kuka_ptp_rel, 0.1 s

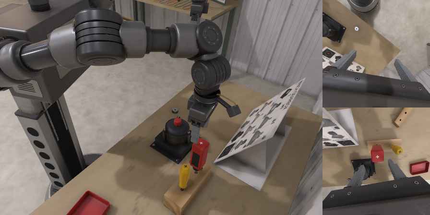R joints 115 6 -129 58 -73 40 -26, 654 -186 1107, -1 0 -100, -26 -96 0, 66. L joints 137 31 -133 88 -78 39 136, 547 347 1205, 0 0 -100, 0 100 0, 110. Torso joints 778. Base. Camera 662 -694 1616, -19 74 -65, 97 26 2

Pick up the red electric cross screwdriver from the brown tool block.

R: PTP_REL {A1 -0.41, A2 -0.40, A3 -0.24, A4 -1.44, A5 -0.30, A6 0.40, A7 0.88}
